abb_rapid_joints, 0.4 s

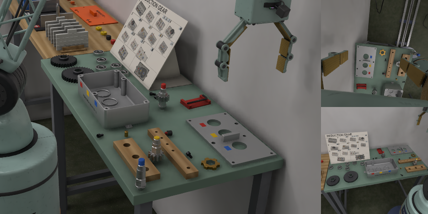R joints 113 20 100 0 59 -113, -247 -638 305, 0 0 -100, 0 100 0, 176. Torso joints 82. Base. Camera -1310 152 869, 80 -39 -46, -41 -91 5
MoveAbsJ [113.5,20.3,100.3,0.0,59.4,-113.5], vmax, fine, tool0;
g_MoveTo 175.9;
Set_torso [82.1];
Set_base [0.0,0.0,0.0];

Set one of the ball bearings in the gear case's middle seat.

MoveAbsJ [110.3,19.0,103.6,0.1,57.5,-110.3], vmax, fine, tool0;
g_MoveTo 137.5;
Set_base [-0.5,0.0,0.0];
